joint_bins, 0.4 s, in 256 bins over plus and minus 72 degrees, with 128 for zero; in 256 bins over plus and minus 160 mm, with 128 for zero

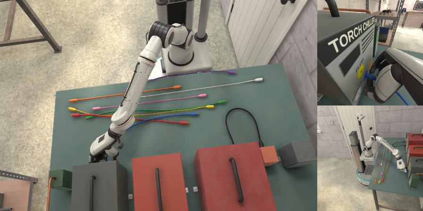R joints 34 33 79 -44 31 86, 730 -484 845, 53 -1 -85, -1 -100 0, 8, tips 22 47 154, 25 88 157, 9 63 92, -14 60 81, -32 59 73. Torso joints 310. Base. Camera 963 -173 2021, -40 -1 -92, 13 99 -7

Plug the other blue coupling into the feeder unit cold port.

128 126 129 129 129 126 30 129 124 128 127 132 128 128 128 132 129 125 136 129 126 136 128 128 128 128
